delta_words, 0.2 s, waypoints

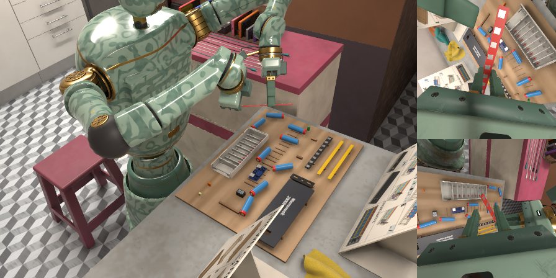R 37 584 816, 17 83 54, 26 -56 78, 33. L 130 621 845, -2 81 -59, 5 59 81, 15. Base. Camera 851, -5 66 75, 100 8 0

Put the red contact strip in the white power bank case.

R right 8 down 3 near 4 tipaway 3 ccw 2 tipright 1 L left 30 down 3 near 9 tipnear 8 cw 11 tipleft 1 close 8 B500500500
